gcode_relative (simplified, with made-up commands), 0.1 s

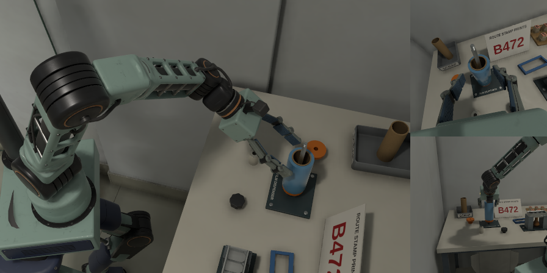R 554 8 149, 68 -32 -66, -43 -90 0, 80. Base. Camera 294 -575 1116, 7 56 -83, 99 -12 -1

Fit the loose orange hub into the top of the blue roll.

G91 G1 X2.8 Y17.2 Z-11.4 A0.0 B-0.1 C1.8 S79.9
